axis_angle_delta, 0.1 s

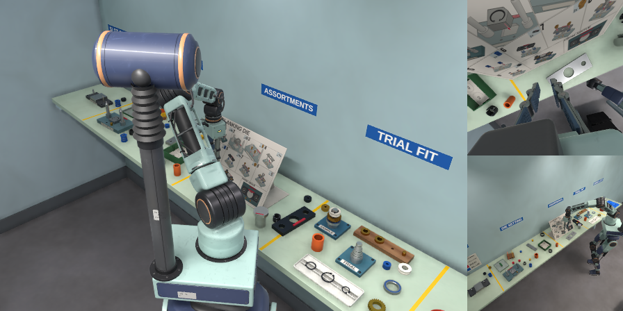R 583 106 166, 3 1 -100, -79 -61 -3, 29. Base. Camera -840 -134 1089, 84 9 -53, 11 -99 0

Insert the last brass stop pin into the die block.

position: -3.0 -6.0 0.0; rotation: 0.03 -0.05 -1.00 10.0
base: 0.0 0.0 0.0
